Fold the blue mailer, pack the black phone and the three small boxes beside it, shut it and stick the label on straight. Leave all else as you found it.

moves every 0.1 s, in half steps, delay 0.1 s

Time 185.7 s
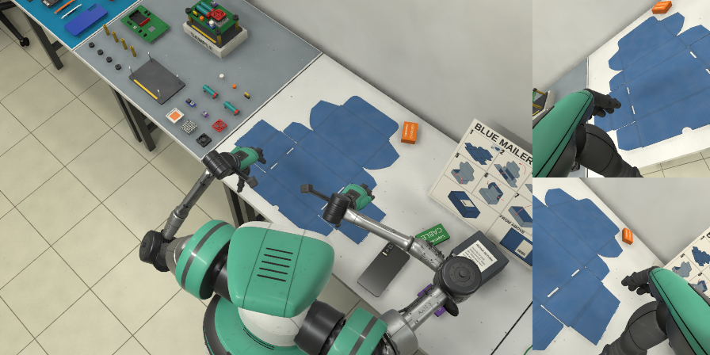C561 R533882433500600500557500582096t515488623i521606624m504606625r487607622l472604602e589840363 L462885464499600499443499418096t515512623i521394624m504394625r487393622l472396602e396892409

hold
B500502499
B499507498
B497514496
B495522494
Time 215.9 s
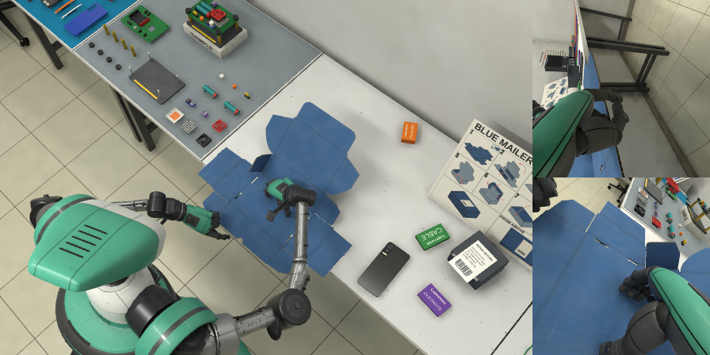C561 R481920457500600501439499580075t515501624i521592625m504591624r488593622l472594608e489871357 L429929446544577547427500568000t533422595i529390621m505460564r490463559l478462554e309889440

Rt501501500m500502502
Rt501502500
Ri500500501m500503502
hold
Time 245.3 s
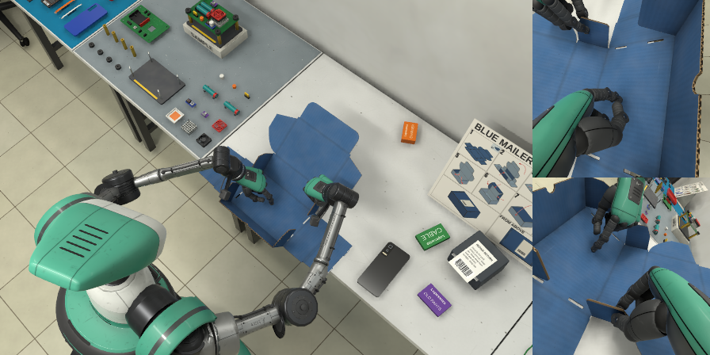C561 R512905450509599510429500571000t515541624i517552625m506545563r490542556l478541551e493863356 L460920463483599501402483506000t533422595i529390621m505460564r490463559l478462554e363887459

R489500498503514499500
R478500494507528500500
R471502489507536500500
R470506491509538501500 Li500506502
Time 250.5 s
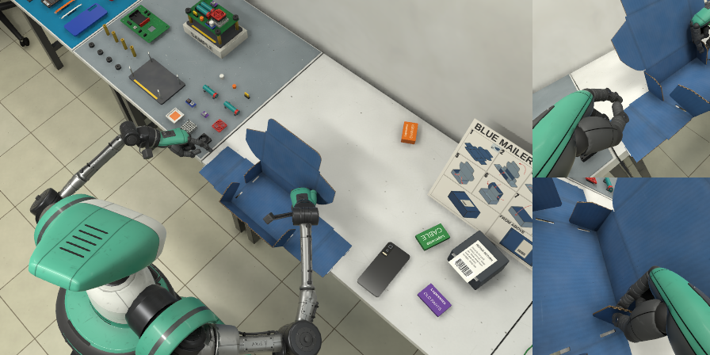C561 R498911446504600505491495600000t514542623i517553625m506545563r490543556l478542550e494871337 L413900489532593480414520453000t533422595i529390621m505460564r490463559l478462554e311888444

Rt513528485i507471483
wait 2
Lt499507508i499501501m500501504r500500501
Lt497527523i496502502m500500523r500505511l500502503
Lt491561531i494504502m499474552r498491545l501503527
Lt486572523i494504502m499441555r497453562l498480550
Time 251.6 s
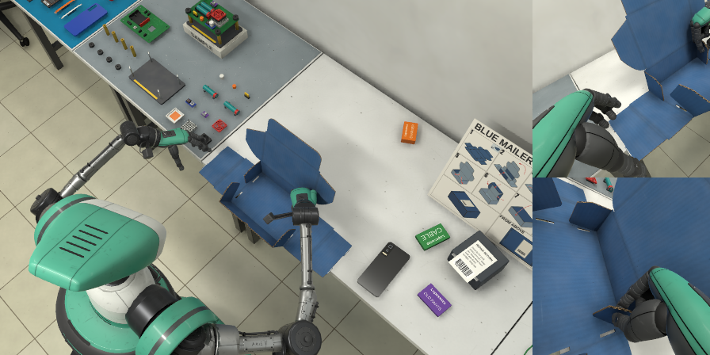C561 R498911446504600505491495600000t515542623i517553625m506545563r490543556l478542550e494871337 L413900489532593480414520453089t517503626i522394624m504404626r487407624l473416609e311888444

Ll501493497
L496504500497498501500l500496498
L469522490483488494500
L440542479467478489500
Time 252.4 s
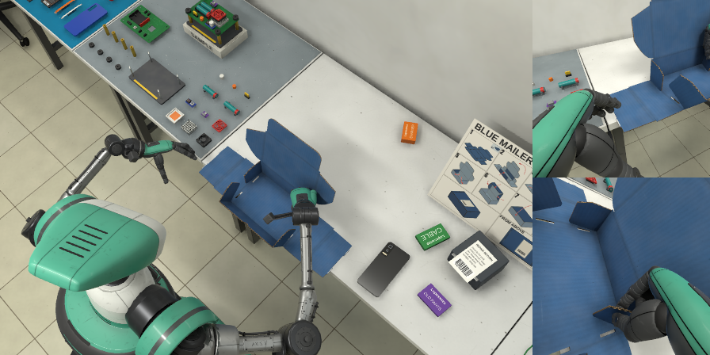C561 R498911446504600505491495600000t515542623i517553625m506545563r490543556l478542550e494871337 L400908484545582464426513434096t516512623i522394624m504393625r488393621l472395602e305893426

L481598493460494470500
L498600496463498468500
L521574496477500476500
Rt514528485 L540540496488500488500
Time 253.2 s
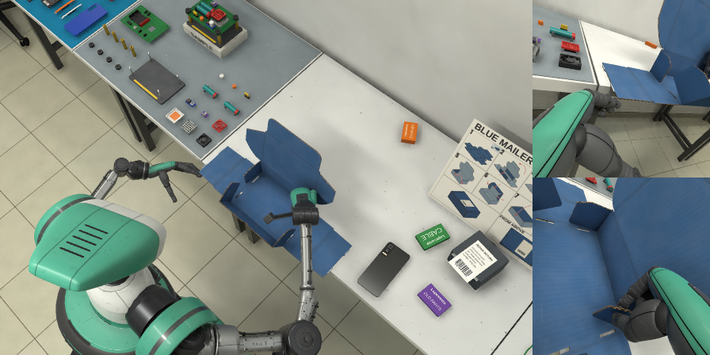C561 R498911446504600505491495600000t515542623i517553625m506545563r490543556l478542550e494871337 L404931480565553445432507427096t515512623i521394624m504393625r488393621l472395602e316903416

hold
hold
hold
hold
hold
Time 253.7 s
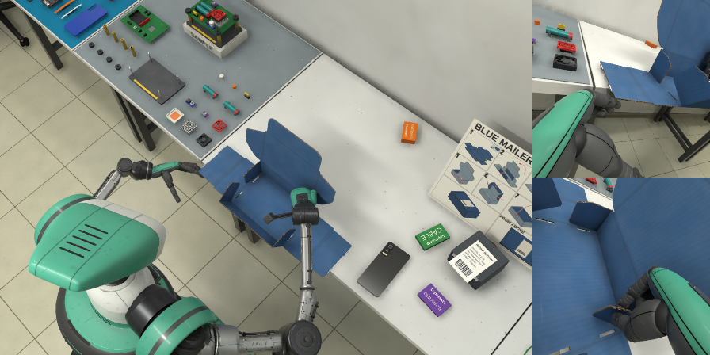C561 R498911446504600505491495600000t515542623i517553625m506545563r490543556l478542550e494871337 L406931479565553445432507427096t515512623i521394624m504393625r488393621l472395602e317903417

hold
L504474500514500511500
L510448499529498522500
L514434497538498526500
L516438493536500522500
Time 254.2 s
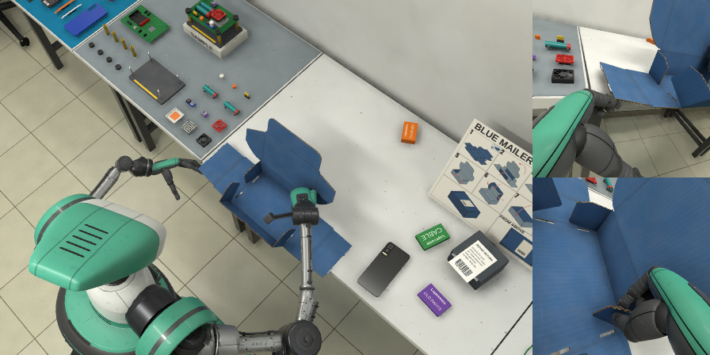C561 R498911446504600505491495600000t515542623i517553625m506545563r490543556l478542550e494871337 L407925480559565453432510427096t515512623i521394624m504393625r488393621l472395602e314901418

L521440492526500511500
L526444492518498502500
L530448493513498494500i500499500
L532450489512498491500
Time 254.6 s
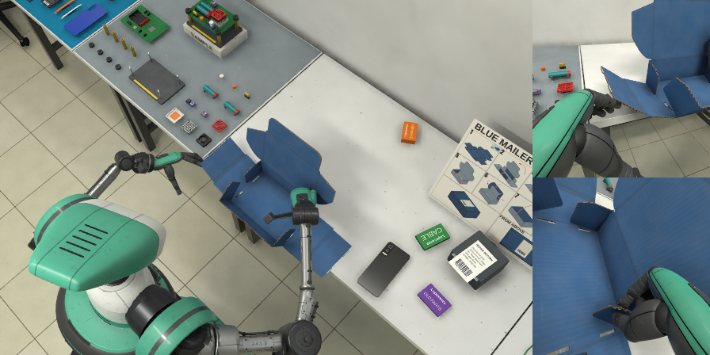C561 R498911446504600505491495600000t515542623i517553625m506545563r490543556l478542550e494871337 L411914479555577466432517429096t515512623i521395624m504393625r488393621l472395602e310898420

L538454484508498491500
L542458477508498491500
L543462475506498490500e526516492
L543466472509496489500i501498499
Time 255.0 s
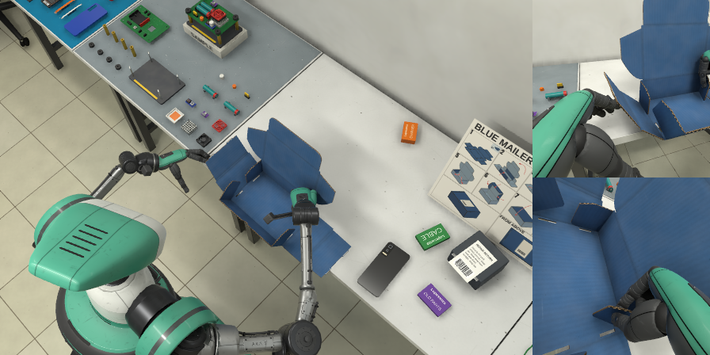C561 R498911446504600505491495600000t515542623i517553625m506545563r490543556l478542550e494871337 L419904476560575472434526429096t515512623i520396625m504393625r488393621l472395602e312900420

L540482466517492487500i501497499
L537498459530486486500
L534510455536482484500i501495498
L534514455540480485500
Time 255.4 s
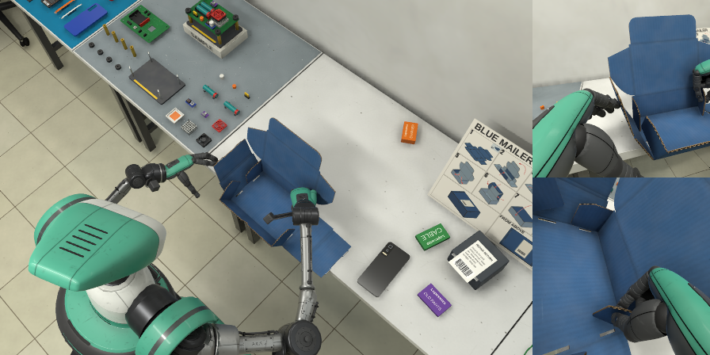C561 R498911446504600505491495600000t515542623i517553625m506545563r490543556l478542550e494871337 L427901469568573488442542430096t515512623i521393624m504393625r488393621l472395602e316904412

L536516456537482490500i501499500e521506405
L539514456534484495500e525502421
L542510455526490507500e535504439
L544506459521494515500i501501500e546508456
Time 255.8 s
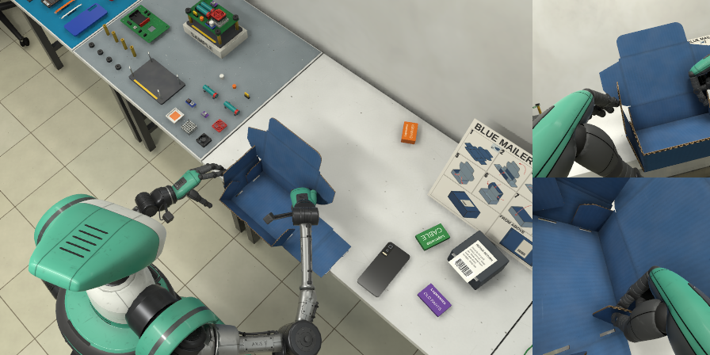C561 R498911446504600505491495600000t515542623i517553625m506545563r490543556l478542550e494871337 L434903461572568514453562437096t515512623i521391623m504393625r488393621l472395602e321905393

L546502479516496519500i501503501e551516489
L548502502510498518500e548522525
L551500524506502518500i502502501e544524567
L550500538504504517500i502503501e538520594
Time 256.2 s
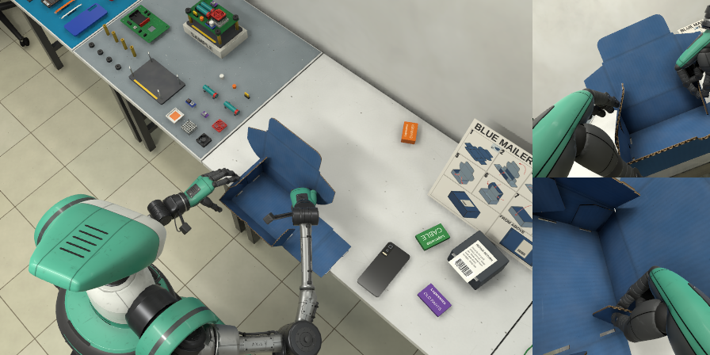C561 R498911446504600505491495600000t515542623i517553625m506545563r490543556l478542550e494872337 L443904458563575523447562442096t515512623i521392623m504393625r488393621l472395602e331908389

L549502539503504518500e537516605
L547504531501504522500i501503501e538508603
L540508515502508532500i501503501e539500601
L529512502500512542500
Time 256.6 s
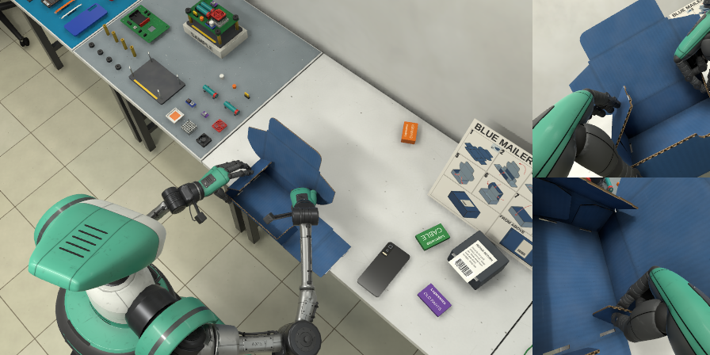C561 R498911446504600505491495600000t515542623i517553625m506545563r490543556l478542550e494872337 L452904465553582523438555445096t515513623i521394624m504393625r488393621l472395602e338911408

L524514496498512548500t500499500i501503501
L521510496498510548500i500504501
L520508498500506549500i500505501e575482561
L514508499505502550500i500506501e570472569
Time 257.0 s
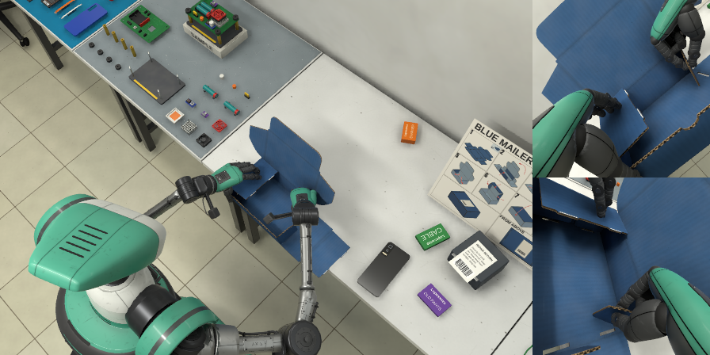C561 R498911446504600505491495600000t515541623i517553625m506545563r490543556l478542550e494872337 L455907464526595519420532449096t515513623i521397625m504393625r488393621l472395602e349910424

L511508502510498548500t500499500i500506502e567470562
L508508502515498549500i501506502e564470549
L506506501515498549500i501506502e563462550
L505504503514500546500t499499500m500501501
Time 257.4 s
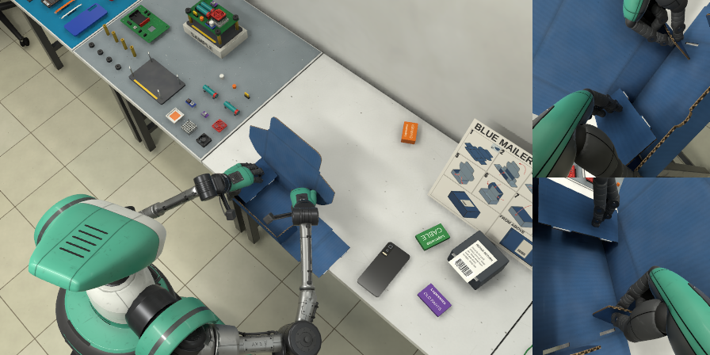C561 R498911446504600505491495600000t515541623i517553625m506545563r490543556l478542550e494872337 L456907465493596527414508450096t515512622i521402626m504393625r488393621l472395602e362904436

L501504506509500531500t499498500i500503501m500501501
L501502503i500501500
Lt499497501i500499500
Lt500497501i500498499
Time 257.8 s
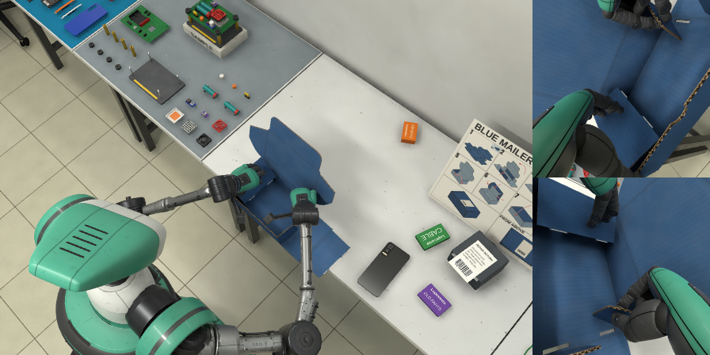C561 R498911446504600505491495599000t515541623i517553625m506545563r490543556l478542550e494871337 L455907465476592532414495450096t515511622i521404627m504393625r488393621l472395602e370899441

Lt500496501m501502501
Lt500497501i499497499
Lt500498500i500494499m501503501
Li500493498
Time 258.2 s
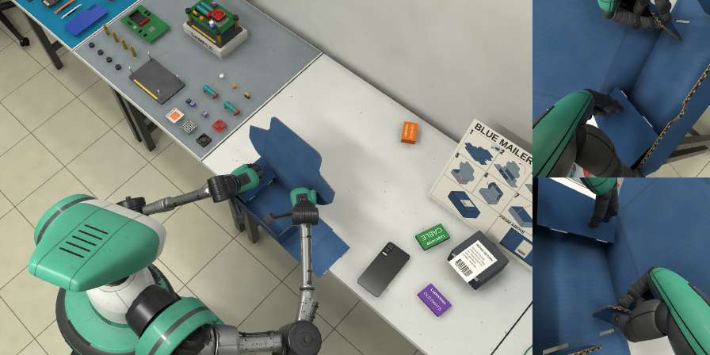C561 R498911446504600505491495599000t515541623i517553625m506545563r490543556l478542550e494871337 L455907465476592532414495450096t515509623i521401626m504392625r488393621l472395602e370899441

L494502501494508501500i500494498e489498510
L477498500488528504500m501503500
L463496503480546509500
L463496507477554511500t500503500m500504500
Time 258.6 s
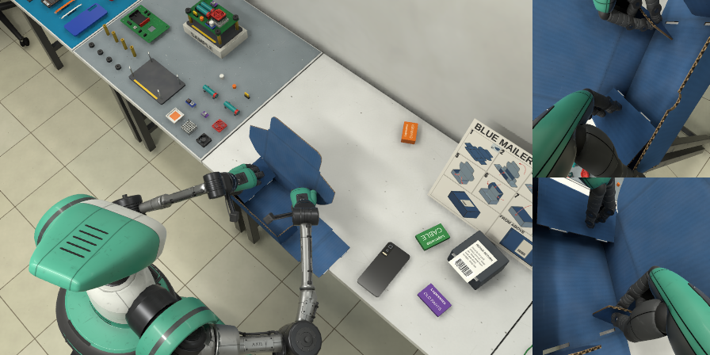C561 R498911446504600505491495599000t515541623i517553625m506545563r490543556l478542550e494871337 L452907465478593531408492461096t515508623i521398625m504393625r488393621l472395602e368899443

L474496512474554512500t500504500
L481496516474554512500
Rt514527486i507470483 L488500519473554509500t500500501i500497499m500506500r500502500l500501501
L495504523476556504500m501506501
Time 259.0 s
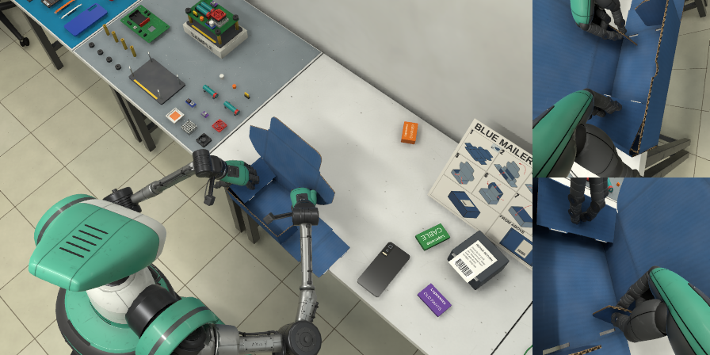C561 R498911446504600505491495599000t515541623i517553625m506545563r490543556l478542550e494871337 L447906466481596522402481500096t515512623i521398625m504394625r488393621l472395602e362897448

L503508525480558497500t500496501i500499500m501508501r500504500l500503502
L509512527483558494500t500497501m501507501l500502501
L514514527482556491500t500495501i500502500m500504500r500504500
L519516526483556490500t500494501i500501500m500501500l500502501
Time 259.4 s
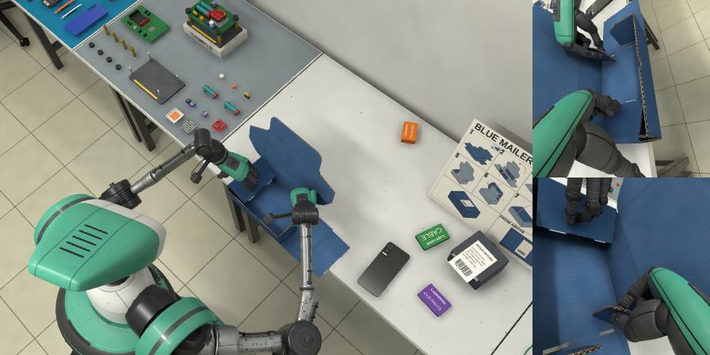C561 R498911446504600505491495600000t516541623i517552625m506545563r490543556l478542550e494871337 L448907471491598515410485540094t515509624i521398625m505401625r488397621l472399604e362894452

L519516523486550489500t500487502i500505501m499502500r500505500l500502501
L517516518494534487500t500477502i500511503m500506501
L512516512501518487500t500478501i500512502m500507500r500505500l500503501
R497520498 L509516508506508487500t501472498i500516502m500509500
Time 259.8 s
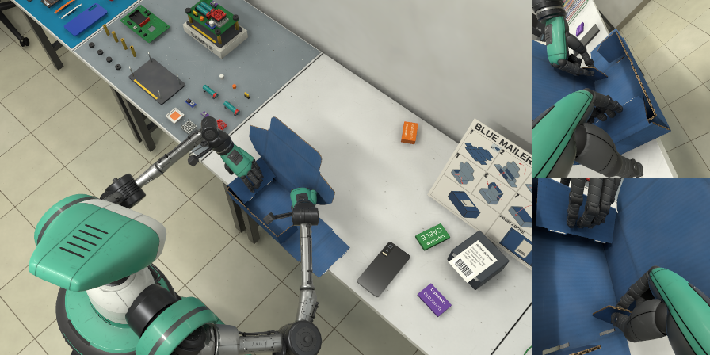C561 R498911446504600505491495599000t516541623i517552625m506545563r490543556l478541550e494871337 L452910474503600509425496566072t515491627i521404627m504405626r488402621l473403606e366890455

L509516508507504485500t501489499i500508501m500503500r500503500
L509518508507502485500t499514498i500502498m500506500r500512500l499503501
L507518507507502485500t499519499i500500497m500503500r500509500l499503501
L507518507507502485500t499518499i500496497m500501500r500504500l499500500
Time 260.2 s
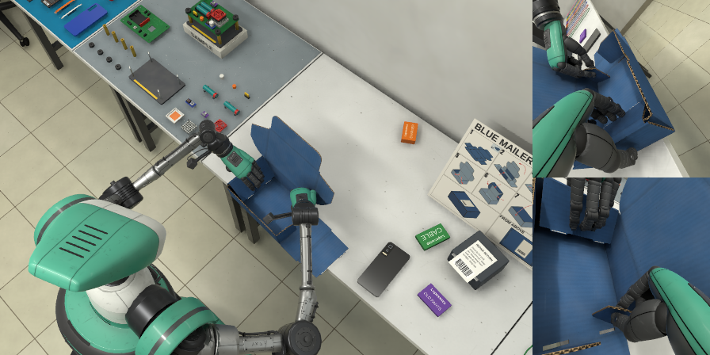C561 R497911446503600505491495599000t516541623i517552625m506545563r490543556l478541550e494871337 L454913475513598513427501569056t515483625i521412627m504412626r488411621l473410609e364892454

L507516507504504486500t500505499i500503497m500501500r500501500l499499500
L507516507502504485500i500504498
L506516509499502486500t500496500i500501500m500501500r500504500l500501500
L506514506499502486500t500495500i500504502m500501500r500505500l500505500
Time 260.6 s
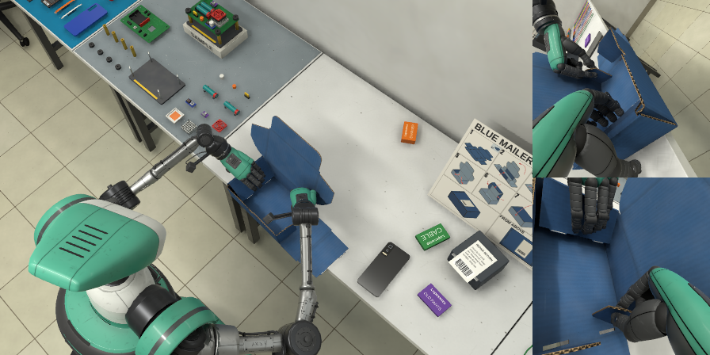C561 R497911446503600505491495599000t516541623i517552625m506545563r490543556l478541550e494872337 L456916476524596515429507571065t515493624i521413623m504413625r488413621l472411609e361894452

L506514506499502486500t500493500i500505502m500501500
L506514506501504487500t500493500i500508501m500503500r500504500l500504499
L506516506498504487500m500504500r500503500
L506514506498504487500t500496500i499506500m500504500r500504500l500503500
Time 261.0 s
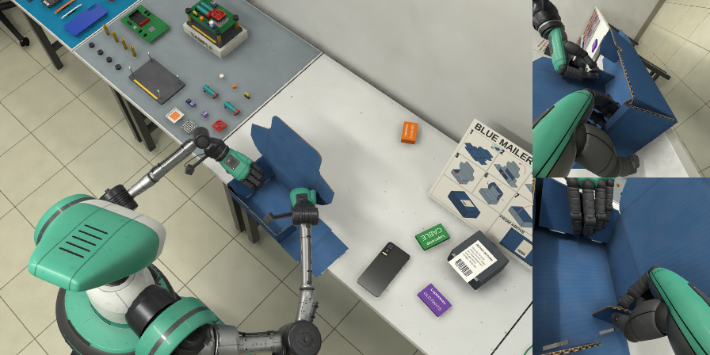C561 R497911446503600505491495599000t516541623i517552625m506545563r490543556l478541550e494872337 L457918477533593514432513572056t515486624i521416625m504415625r488419621l473418609e359897449

L505514508498504487500t500496500i499506500m500504500r500504500l500503500
L505514508497504489500t500496500i500506500m500504500r500504500l500504500
L506512506497504489500t500496499i500506499m500504499r500504500l500504500
L506512506497504489500t500494499i500507499m500504499r499504500l500504500
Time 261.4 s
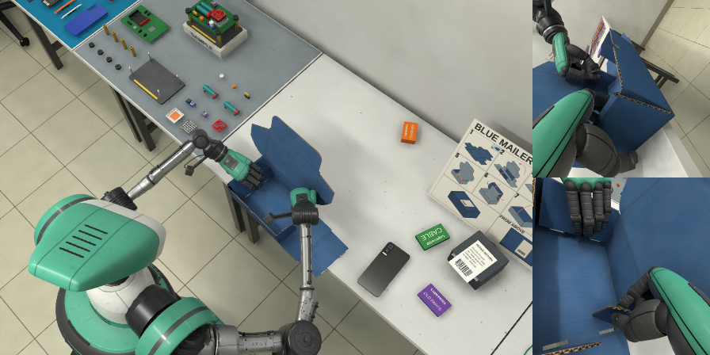C561 R497911446503600505491495599000t516541623i517552625m506545563r490543556l478541550e494872337 L458920478542590511436520574046t515481624i521420626m504420625r488423621l473422609e358898448

L504510505497504489500t500493499i500507500m500504500r499504500l500504500
Lt501493499i500507500m500504500r500503500
L502506501498500499500t501493499i500508499m500504500r500503500l500503500
Lt502491499i499508499m500504500r500503500l500503500
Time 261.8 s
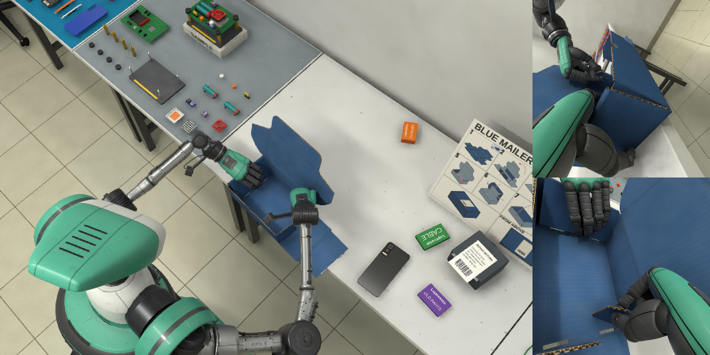C561 R497911446503600505491495599000t516541623i517552625m506545563r490543556l478541550e494872337 L458921478547588510438525575037t514476623i521425625m504424625r487428621l472426609e358899447

Lt502490499i499508499m500504500r500503500l500503500
Lt502489498i500508499m500504499r500503500l500503500
Lt502489498i500507499m500504499r500503500l500503500
Lt502493499i500504500m500502500r500503500l500503500
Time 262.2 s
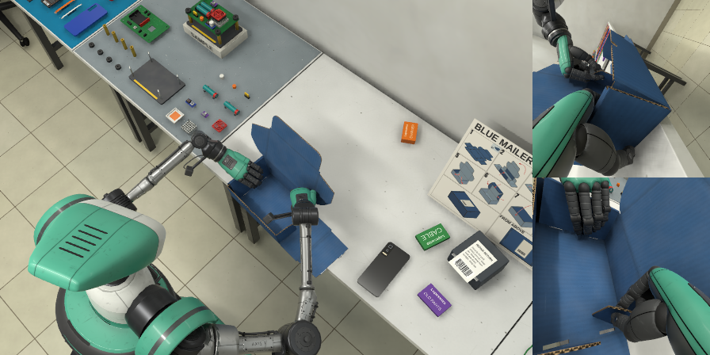C561 R497911446503600505491495600000t516541623i517552625m506545563r490543556l478541550e494872337 L458921479547588510438525574029t514474623i521430625m504429624r487431621l472429609e358899447

Lt502496500i500501500
Lt502497500m500499501
L506504499t502498500r501500500
L507502507505502508500t502495499i500502500
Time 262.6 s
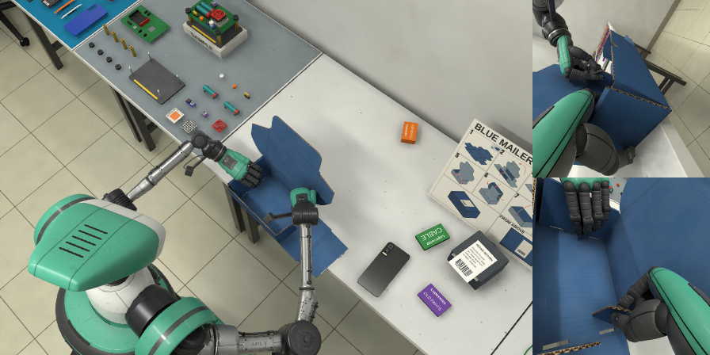C561 R497911446503600505491495600000t516541623i517552625m506545563r490543556l478541550e494872337 L458921479547588510438525574029t514474624i521430625m504430625r487433621l472432609e358899447

L510500513512502515500t502491498i500504499m500501499
L513498520515502518500t502481495i499509498m500504499r500502500
Rt512527487i507470482 L512496519515500518500t501480494i499510498
L508494514512500515500t501479493i499510497m500504499r499503499
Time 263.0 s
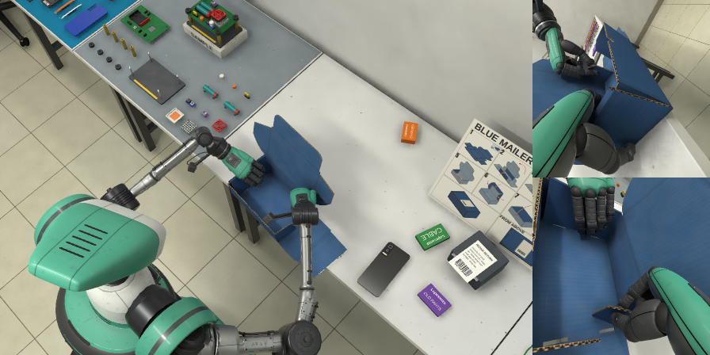C561 R497911446503600505491495600000t516541623i517552625m506545563r490543556l478541550e494872337 L459921482538591516437513577022t517469623i521434625m505432624r488434621l472432609e360896450

L504494505508498510500t500482493i500508497r500503499
L503494502504498505500t500479492i500513496m500506498r500503499l500504500
L502494501504498505500t500479492m500506499
L502496501504498505500t500478491i500514497m500506499l500504500
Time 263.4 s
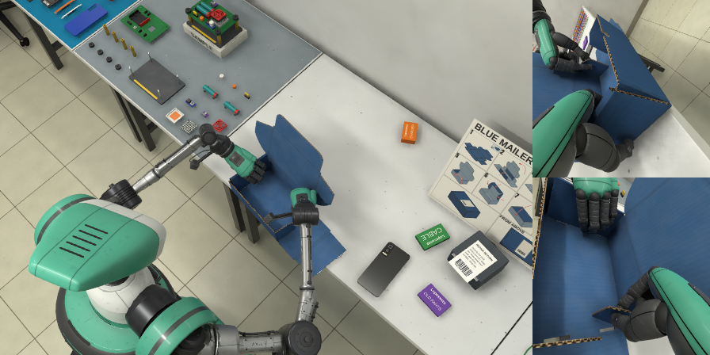C561 R497911446503600505492495600000t516541624i517552625m506545563r490543556l478541550e494872337 L460920483532592521436505576014t517465622i521437624m504436623r488436621l472434609e362894452

L502496501504498505500t500477490i500513497m500505499r500502500l500503500
Rt513528485 L502496501498498503500t500476489i499512496m500505499l500503500
L502494501494500501500t500475489i499512496m500506499r500502500l500503500
L503494499491502499500t500476489i499511496l500503500
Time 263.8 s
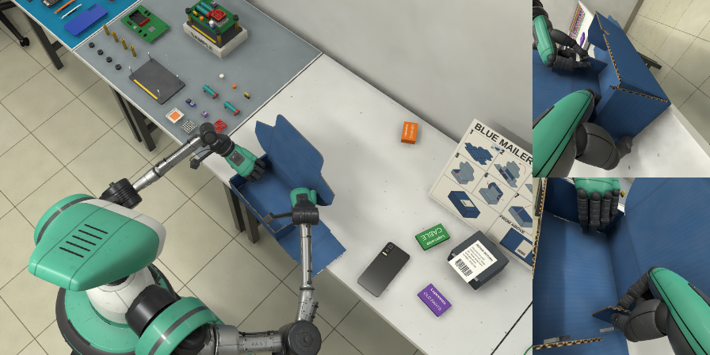C561 R497911446503600505492495600000t516541623i517552625m506545563r490543556l478541550e494871337 L459920484529593522434503575005t517461622i521442623m504440623r488438621l472438609e363893453

L503494499491504499500m500505499r500502500l501502500
L504494500t501475488i500512496m500506498
Li500513496r500502500l501503499
Lt500474488r500502499
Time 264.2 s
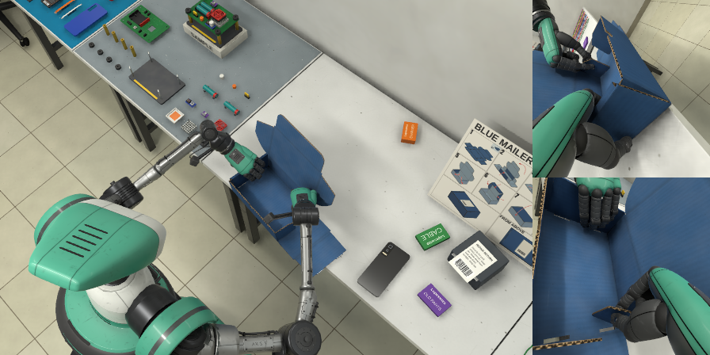C561 R498911446503600505492495600000t516541623i517552625m506545563r490543556l478541550e494871337 L459919484530594518436506577004t516461622i521443624m504441624r488439621l472438610e364892453

Lr500503499
Ll500502500
Lr500502500
L503498499
Rt511523490i506475487 L501500498501500494500t499480491i499509496m500504498
Rt509519493i504480490 L498502499506502483500t498484494i499507497m500503499
Rt508516494i504483492 L497506498510504473500t497487495i499505498m500502499l501502499
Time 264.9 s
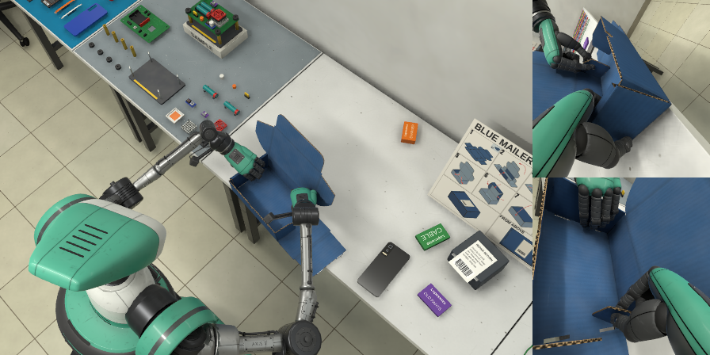C561 R497911446503600505492495600000t516541623i517552625m506545563r490543556l478541550e494871337 L459919484532593518436507577005t516462623i521443624m504441624r488440621l472439610e364892453

Rt507514495i503485493 L498508499511504471500t497489497i500504499m500501500
R500518500t506513495i502487494 L498510499511502474500t497491497i500503499r500501500
R503512502t506512496i502488495 L500510500512502481500t496491497i500502499l500501500
R506506501t506511496 L501512498511502486500t497495498i500499500m501500500
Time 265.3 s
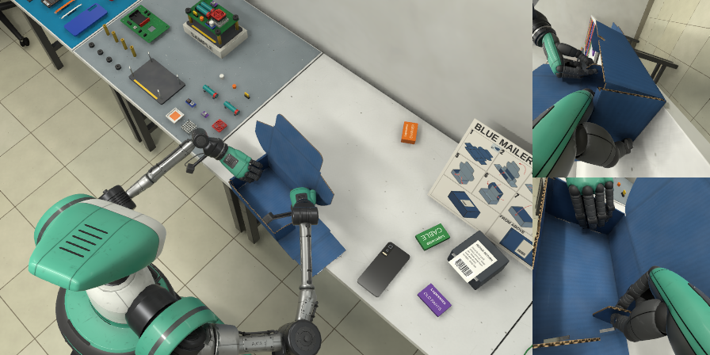C561 R497911447503600505491496600000t516540624i516552625m506545563r490543556l478541550e494872337 L459921484548584525440511579006t515463624i521443625m504441624r488440621l473439609e357897449

R508500502t505510497i502489496 L500514500510500487500t497494498
R509498505 L500518500507500488500t498493497i500501500
Ri502490496 L498518499505502491500t498492497i499503499m499501500r500501500
Lt499491497
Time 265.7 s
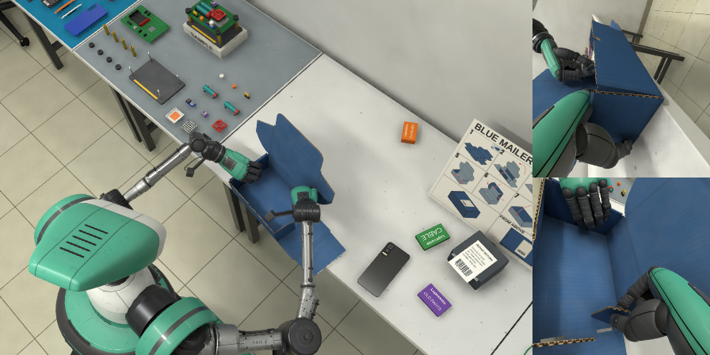C561 R498910447502600503491497600000t516539624i517552625m506545563r490543556l478542551e494871338 L460920484553580529440511579007t514464624i521443625m505441624r488440621l473439609e355899447

Li500504499
Li500503499
L498520499505502496500r500501500
L498520499505500496500t499495499i500501500e496512483
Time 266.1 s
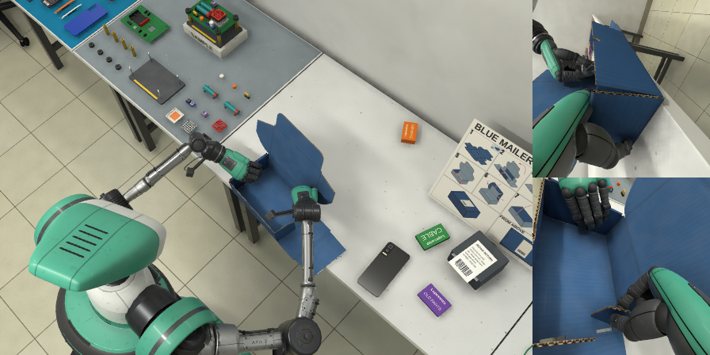C561 R498910447502600503491497600000t516539624i517552625m506545563r490543556l478542551e494871339 L460920484553580529440511579007t514464623i521444624m504442624r488441622l473439609e355899447

L497518501505500496500t500499500i499500500r500500499
L497518501508500495500t500501500i500499500m500499500r500499500l500499500
L496518502510500495500t500502500i500498500m500498500r500498500l500498500
L496516502510498495500t500500499i500501500m500499500r500500501l500499500
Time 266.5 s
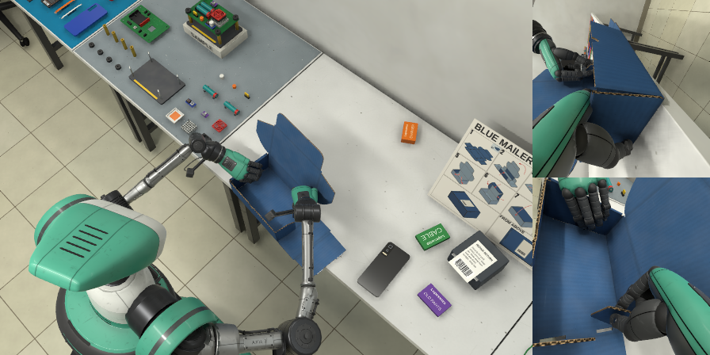C561 R498910447502600503491497600000t516539624i517552625m506545563r490543556l478542551e494871339 L460920484553579531439509579009t514465624i520442625m504441624r487440621l473439609e355899446

Lt500501500i500500499r500499500
L496518502508498495500t500504500i500496500m500496500r500496500l500496500
hold
Li500496500
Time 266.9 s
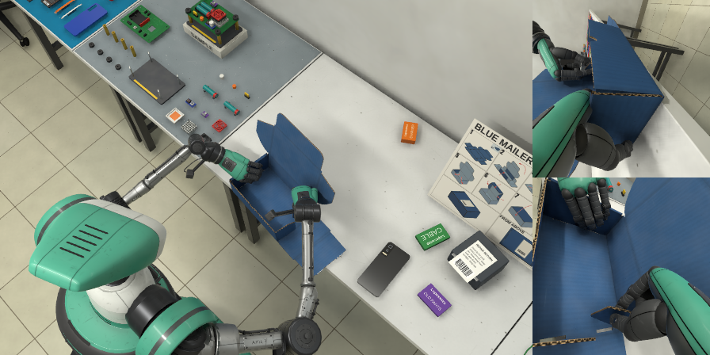C561 R498910447502600503491497600000t516539624i517552625m506545563r490543556l478542551e494871339 L460920485553578534438507578014t514467624i521440624m504438624r487437622l473436609e354900446

Lt500502500i500498500m500498500r500497500l500496500
Lt500502500i500498500
L496518500t501503501i500496501m500497501r500497500l500497500
L497508501501500506500t501509501i500491501m500492501r500493500l500493500
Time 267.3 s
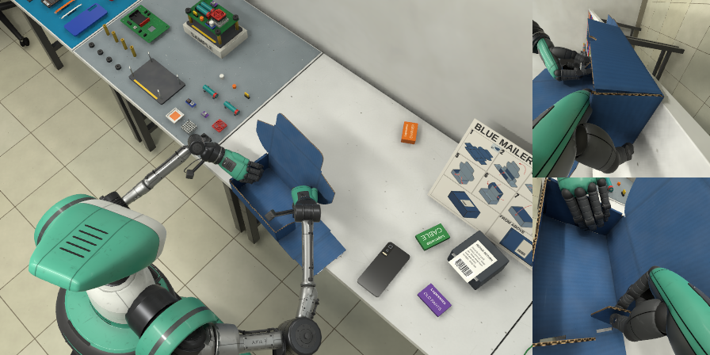C561 R498910447502600503491497600000t516539624i517552625m506545563r490543556l478542551e494871339 L460920485553578535438507578020t514470624i521436625m504436624r487434622l473432609e354900445

L500498500496498514500t501504501i500496501m500497501r500498500l500498500
L503484499493496519500t500507500i500493500m500493500r500494500l500494500
L504476498489496521500t500501500i500499500m500499500r500499500l500499500
L505482491487496532500t500506500i500494500m500494500r500494500l500494500
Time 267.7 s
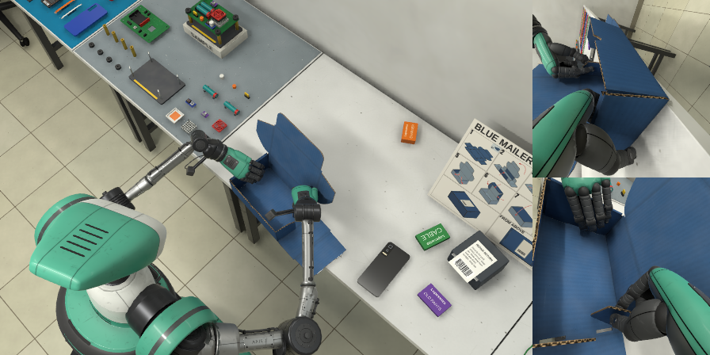C561 R498910447502600503491497600000t516539624i517552625m506545563r490543556l478542551e494871339 L459918484543584532436504577033t515477625i521429625m504429625r487428622l473426609e356898448

L506496487484496544500t500501500i500499500m500499500r500499500l500499500
L508502484482494552500t500506500i500494500m500494500r500494500l500494500
L508504484481494554500t500501500i500499500m500499500r500499500l500499500
L508506484483494551500t500506500i500494500m500494500r500494500l500494500
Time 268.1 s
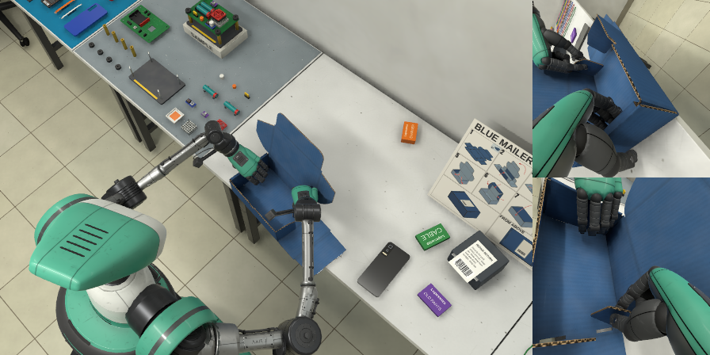C561 R498910447502600503491497600000t516539624i517552625m506545563r490543556l478542551e494871339 L459918481515596522434493575042t515481625i521425626m504425625r487424622l473422610e367891454

L507510485486496545500t500506500i500494500m500494500r500494500l500494500
L507520488491496530500
L505530491
Ri501491497 L502526497
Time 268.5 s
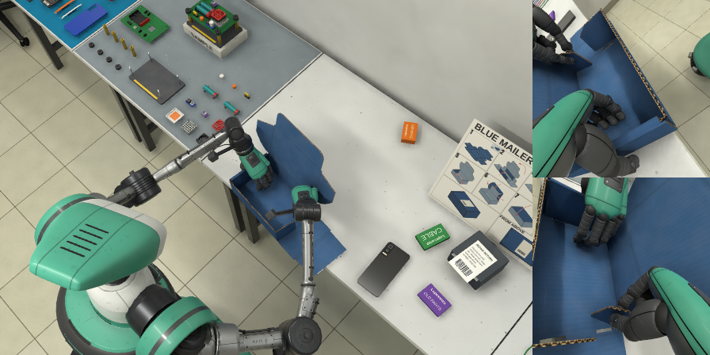C561 R498910447502600503491497600000t516539624i517552625m506545563r490543556l478542551e494871339 L460920478488598513435482574053t515488625i521420625m504419625r487418622l473415610e380883456

hold
Li501496501
Li501495501
Lt501499500i501494501m501497501
R502502501t503505498i501495498 Lm501496501
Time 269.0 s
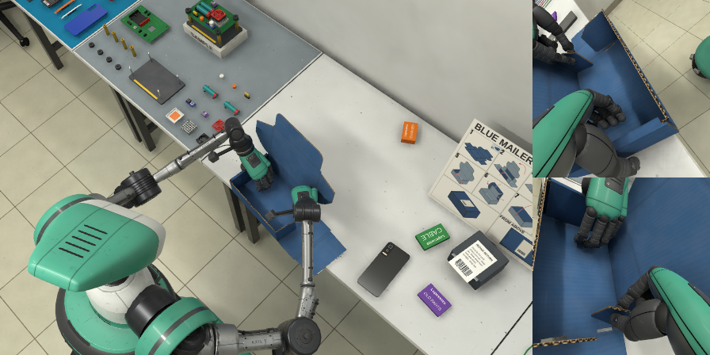C561 R498910447502600503491497600000t516540624i517553625m506545563r490543556l478542551e494871339 L460920478490599512434484574054t515489624i521422625m504420625r487418622l473415610e380883456

R502496501t500501500i500499500 Li500493501
R502490501t500499500i500501500 Lt500498500i500492501
R502484501t501499500i500502500
R503484502t501498500i500502500 Li500491501m500496501
